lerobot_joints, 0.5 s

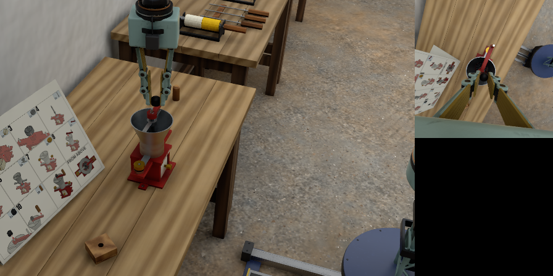R joints -21 49 77 0 54 -84, 886 338 277, -2 0 -100, -96 -27 2, 25. Torso joints 222. Camera 446 1470 1078, 20 -77 -61, -95 -29 6
{"j1.pos": -21.5, "j2.pos": 49.2, "j3.pos": 77.4, "j4.pos": 0.2, "j5.pos": 54.3, "j6.pos": -84.0, "grip.pos": 14, "t1.pos": 221.8}

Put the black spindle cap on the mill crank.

{"j1.pos": -21.4, "j2.pos": 50.2, "j3.pos": 76.6, "j4.pos": 0.1, "j5.pos": 53.4, "j6.pos": -84.0, "grip.pos": 9, "t1.pos": 221.8}
